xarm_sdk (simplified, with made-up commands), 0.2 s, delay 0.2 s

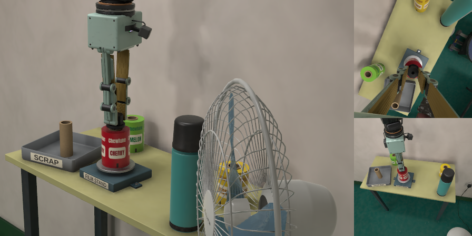R 780 493 172, 0 0 -100, -95 -30 0, 33. Camera -95 -478 590, 71 63 -31, 67 -74 3
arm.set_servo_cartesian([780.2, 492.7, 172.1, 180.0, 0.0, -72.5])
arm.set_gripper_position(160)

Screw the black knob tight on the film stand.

arm.set_servo_cartesian([780.2, 492.7, 172.1, 180.0, 0.0, -109.9])
arm.set_gripper_position(142)
